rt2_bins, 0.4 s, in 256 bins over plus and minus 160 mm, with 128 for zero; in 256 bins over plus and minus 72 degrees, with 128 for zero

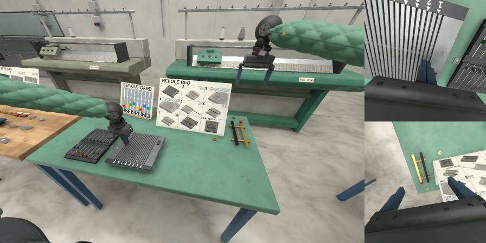R 803 -184 369, 0 0 -100, 0 100 0, 110. L 575 432 67, 4 0 -100, 1 100 0, 1. Base. Head 12 37. Camera 148 20 589, 78 16 -60, 20 -98 0

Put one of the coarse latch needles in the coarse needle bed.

0 128 128 128 128 128 128 0 128 129 126 128 128 128 255 128 128 128 128 128
